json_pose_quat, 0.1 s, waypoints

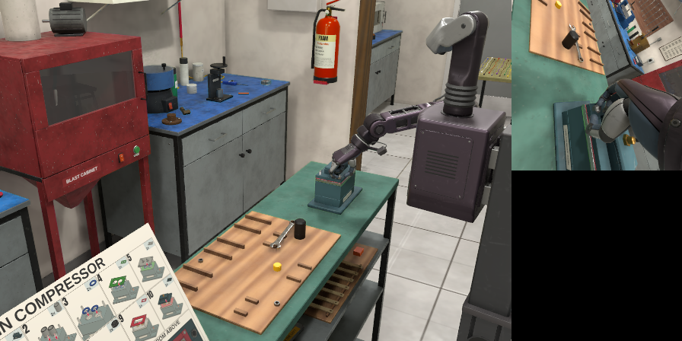R 433 -250 111, 13 -12 -98, 64 77 -1, 8, tips 15 26 90, 15 57 92, 5 36 63, -8 34 55, -18 33 50. Base. Camera -214 1130 775, 54 -75 -39, -81 -58 0
{"arm": {"position": [0.433, -0.250, 0.111], "rotation": [0.084, 0.336, 0.938, -0.035], "gripper": 0.008, "thumb": [0.015, 0.026, 0.090], "index": [0.015, 0.057, 0.092], "middle": [0.005, 0.036, 0.063], "ring": [-0.008, 0.034, 0.055], "little": [-0.018, 0.033, 0.050]}, "base": [0.000, 0.000, 0.000]}

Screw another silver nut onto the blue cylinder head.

{"arm": {"position": [0.444, -0.252, 0.111], "rotation": [0.085, 0.335, 0.938, -0.033], "gripper": 0.006, "index": [0.015, 0.052, 0.092], "middle": [0.005, 0.036, 0.062], "ring": [-0.008, 0.034, 0.054], "little": [-0.018, 0.033, 0.051]}, "base": [0.000, 0.000, -0.001]}
